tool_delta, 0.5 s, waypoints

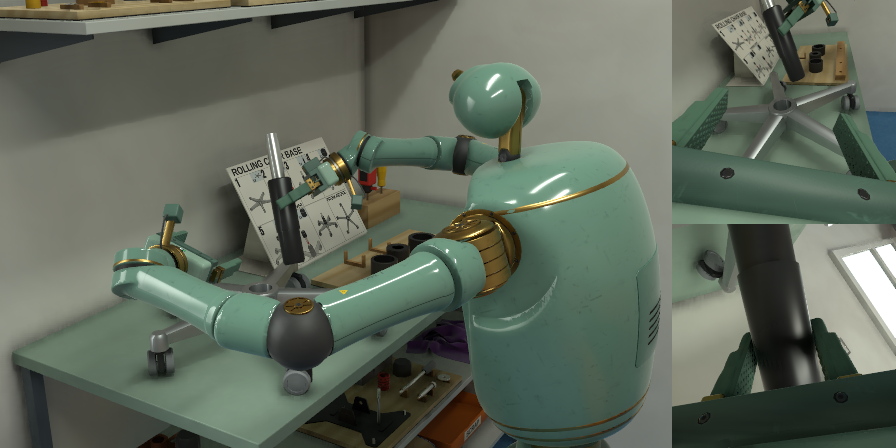R -120 485 1649, -84 44 -31, 15 -36 -92, 50. L -227 472 1327, 33 16 93, 86 34 -37, 100. Base. Camera 750, -1 31 95, 100 2 0

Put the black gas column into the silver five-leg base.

R477579549478495448490 L500500500 B500500500
